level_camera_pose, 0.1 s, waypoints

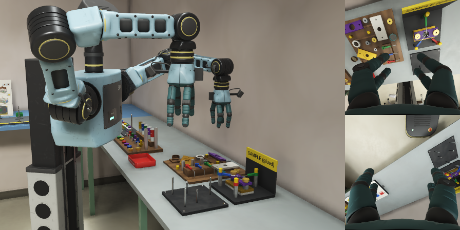R 24 184 893, 0 100 0, 16 0 99, 112, tips 19 -66 131, 19 66 131, -19 66 131, -19 -66 131. L 193 313 1393, 0 100 1, 18 1 -98, 55, tips 19 37 132, 19 -34 131, -19 -34 131, -19 34 131. Base. Camera 566, 0 20 98, 100 -1 0
R506546473500600500516500599112t500500500i500500500m500500500r500500500 L548578598500600501518501402055t500500500i500500500m500500500r500500500 B500500500

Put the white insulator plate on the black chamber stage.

L556596621501600502533502406064t500503500i500493500m500493500r500507500
